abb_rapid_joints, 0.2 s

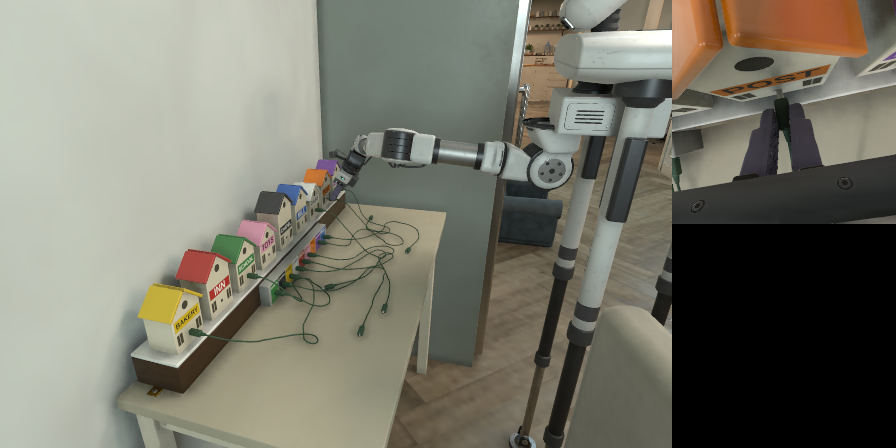R joints -12 98 106 78 -71 -65 -74, 897 -256 114, 50 0 -87, 1 -100 1, 12. Torso joints 667. Base. Camera 381 1132 642, 32 -86 -40, -94 -33 -3
MoveAbsJ [-12.2,97.5,105.6,78.0,-71.4,-65.2,-74.1], vmax, fine, tool0;
g_MoveTo 11.7;
Set_torso [667.3];
Set_base [0.0,0.0,0.0];

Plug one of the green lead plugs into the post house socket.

MoveAbsJ [-11.6,97.1,105.5,75.9,-71.6,-64.9,-72.7], vmax, fine, tool0;
g_MoveTo 0.0;
Set_base [-0.1,0.0,0.0];
